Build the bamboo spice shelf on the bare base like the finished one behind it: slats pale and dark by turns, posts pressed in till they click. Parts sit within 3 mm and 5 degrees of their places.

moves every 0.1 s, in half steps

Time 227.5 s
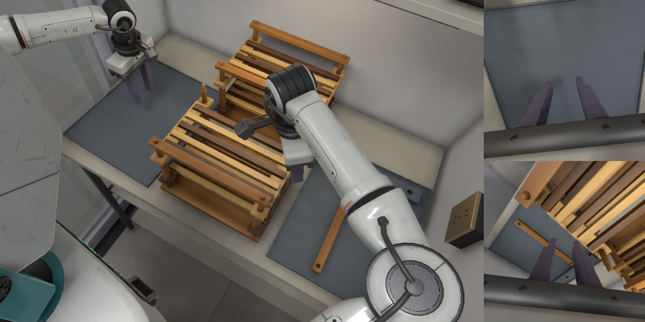C559 R534659340520598503486500599031e545590268 L432689417500600500452500412045e371611374

R565542509501464499500
R562546506501464499500
R559548506500464500500
R559548506500466500500
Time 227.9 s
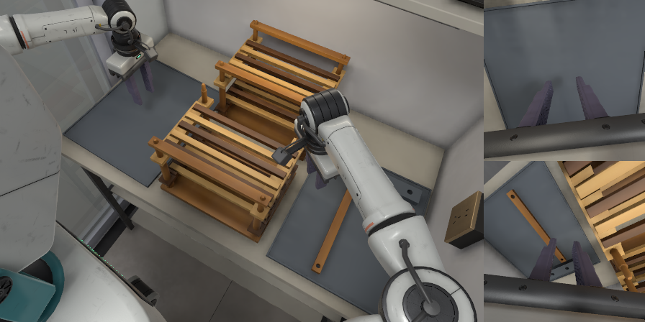C559 R548669341519598508460500592031e551597263 L432689417500600500452500412045e371611374

R558550505501466499500
R556552503501464499500
R556554503500464500500
R555554504500464500500
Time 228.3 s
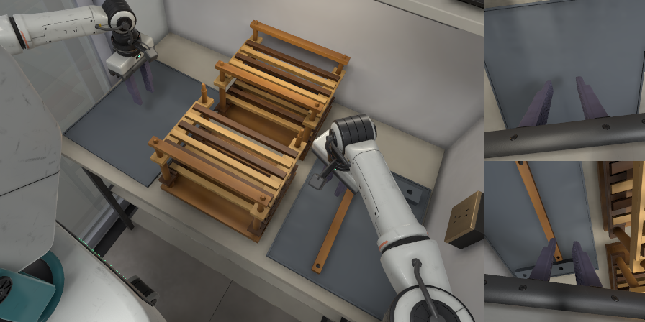C559 R561681342516598513437500578031e555605259 L432689417500600500452500412045e371611374

R551556503500464500500
R551556500501466499500
R550558501501466499500
R544556501501466499500
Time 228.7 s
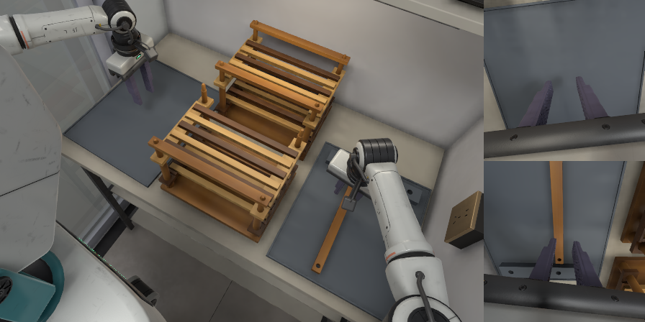C559 R572693342512598517419500558031e557613257 L432689417500600500452500412045e371611374

R530546500500474500500
R517532501500482500500
R507516502
R501504501501498499500e500496500
